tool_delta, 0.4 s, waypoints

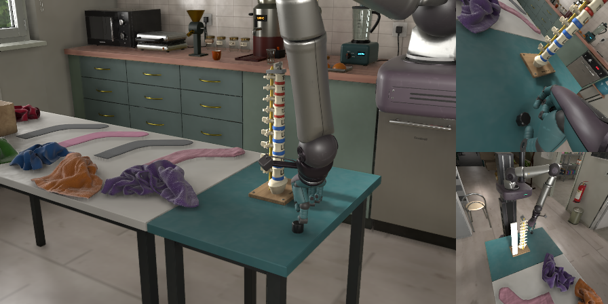R 160 525 1087, 0 100 1, 0 -1 100, 22, tips 16 21 107, 17 73 108, 6 43 74, -10 41 66, -22 39 59. Base. Camera 561, 0 32 95, 100 1 0

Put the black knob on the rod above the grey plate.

R501502520500500500499t500500500i500500499m500500500r500500499l500500500
